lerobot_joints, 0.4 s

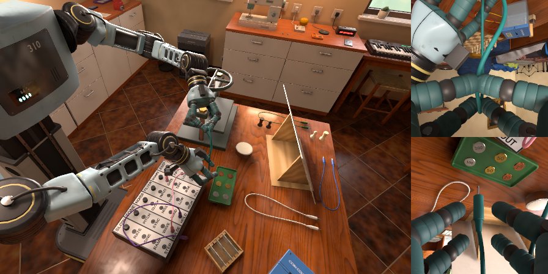R joints 68 14 -90 80 40 -52 -41, 585 61 931, 55 32 -78, -51 86 0, 23, tips 18 -20 130, 19 19 130, -19 20 130, -19 -18 130. L joints 42 51 -42 106 -93 47 64, 557 99 1084, 44 -74 -50, 86 51 0, 0, tips 19 3 110, 19 -7 110, -19 -7 129, -19 7 129. Torso joints 776. Base. Camera 658 -338 1520, -16 67 -72, 96 28 5
{"right_j1.pos": 67.7, "right_j2.pos": 14.2, "right_j3.pos": -90.1, "right_j4.pos": 79.9, "right_j5.pos": 40.3, "right_j6.pos": -51.7, "right_j7.pos": -40.9, "right_grip.pos": 21, "right_thumb_x.pos": 18.4, "right_thumb_y.pos": -20.4, "right_thumb_z.pos": 130.0, "right_index_x.pos": 18.6, "right_index_y.pos": 19.1, "right_index_z.pos": 129.6, "right_middle_x.pos": -18.6, "right_middle_y.pos": 19.6, "right_middle_z.pos": 129.8, "right_ring_x.pos": -18.6, "right_ring_y.pos": -18.4, "right_ring_z.pos": 129.8, "left_j1.pos": 41.7, "left_j2.pos": 50.7, "left_j3.pos": -42.5, "left_j4.pos": 106.4, "left_j5.pos": -93.3, "left_j6.pos": 46.8, "left_j7.pos": 64.3, "left_grip.pos": 0, "left_thumb_x.pos": 18.6, "left_thumb_y.pos": 3.4, "left_thumb_z.pos": 110.1, "left_index_x.pos": 18.6, "left_index_y.pos": -6.7, "left_index_z.pos": 110.0, "left_middle_x.pos": -18.6, "left_middle_y.pos": -6.6, "left_middle_z.pos": 129.2, "left_ring_x.pos": -18.6, "left_ring_y.pos": 6.9, "left_ring_z.pos": 129.3, "t1.pos": 775.8, "forward.pos": 0.0, "left.pos": 0.0, "turn_left.pos": 0.0}

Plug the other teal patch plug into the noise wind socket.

{"right_j1.pos": 68.0, "right_j2.pos": 12.2, "right_j3.pos": -89.8, "right_j4.pos": 76.3, "right_j5.pos": 41.3, "right_j6.pos": -50.7, "right_j7.pos": -42.5, "right_grip.pos": 25, "right_thumb_x.pos": 18.4, "right_thumb_y.pos": -22.4, "right_thumb_z.pos": 130.7, "right_index_x.pos": 18.6, "right_index_y.pos": 22.4, "right_index_z.pos": 130.8, "right_middle_x.pos": -18.6, "right_middle_y.pos": 22.1, "right_middle_z.pos": 131.0, "right_ring_x.pos": -18.6, "right_ring_y.pos": -22.0, "right_ring_z.pos": 131.1, "left_j1.pos": 41.7, "left_j2.pos": 50.7, "left_j3.pos": -42.5, "left_j4.pos": 106.5, "left_j5.pos": -93.2, "left_j6.pos": 46.8, "left_j7.pos": 64.2, "left_grip.pos": 0, "left_thumb_x.pos": 18.6, "left_thumb_y.pos": -11.2, "left_thumb_z.pos": 97.0, "left_index_x.pos": 18.6, "left_index_y.pos": 15.0, "left_index_z.pos": 87.0, "left_middle_x.pos": -18.6, "left_middle_y.pos": -2.8, "left_middle_z.pos": 127.7, "left_ring_x.pos": -18.6, "left_ring_y.pos": 2.8, "left_ring_z.pos": 127.6, "t1.pos": 775.8, "forward.pos": -0.1, "left.pos": -0.1, "turn_left.pos": 0.0}
